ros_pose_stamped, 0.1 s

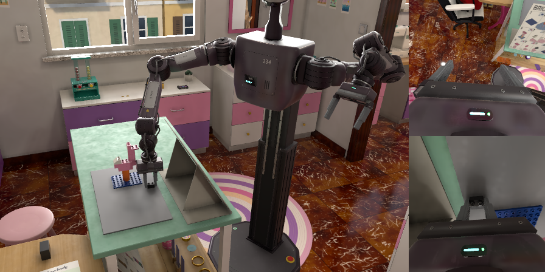R 494 -273 20, 0 0 -100, 84 -54 0, 31. L 258 419 465, 55 -11 -82, -33 -94 -10, 110. Base. Camera 1404 782 961, -69 -57 -45, -64 76 2
right_pose: {position: {x: 0.4936, y: -0.2729, z: 0.0203}, orientation: {x: 0.879, y: 0.477, z: 0.000, w: 0.000}}
right_gripper: {position: 0.0306}
left_pose: {position: {x: 0.2576, y: 0.4188, z: 0.4651}, orientation: {x: 0.939, y: -0.176, z: 0.296, w: 0.002}}
left_gripper: {position: 0.1100}
base: {forward: 0.0000, left: 0.0000, turn_left: 0.000}

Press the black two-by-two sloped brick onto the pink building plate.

right_pose: {position: {x: 0.4976, y: -0.2677, z: 0.0421}, orientation: {x: 0.879, y: 0.477, z: 0.000, w: 0.000}}
right_gripper: {position: 0.0198}
left_pose: {position: {x: 0.2573, y: 0.4188, z: 0.4649}, orientation: {x: 0.939, y: -0.176, z: 0.296, w: 0.001}}
base: {forward: 0.0000, left: 0.0001, turn_left: 0.000}
